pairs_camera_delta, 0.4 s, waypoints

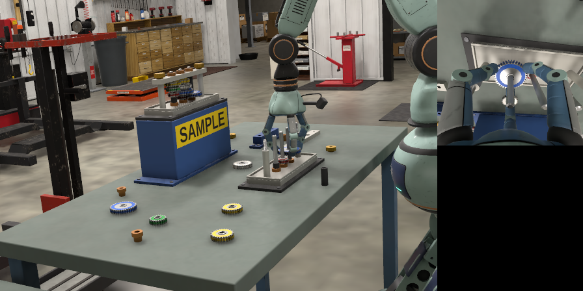R 179 6 1553, 8 97 23, -80 20 -56, 48, tips 0 -31 146, 28 16 146, -28 17 146. Base. Camera 438, -8 -97 -23

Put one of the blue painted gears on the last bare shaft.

position x=+2 y=+14 z=+4 rotation rx=+0.0 ry=-0.2 rz=+0.5 grip=-15 thumb thumb_x=+0 thumb_y=+15 thumb_z=-5 index index_x=-20 index_y=-11 index_z=-8 middle middle_x=+20 middle_y=-11 middle_z=-8 | base forward=+0 left=+0 turn_left=+0.0
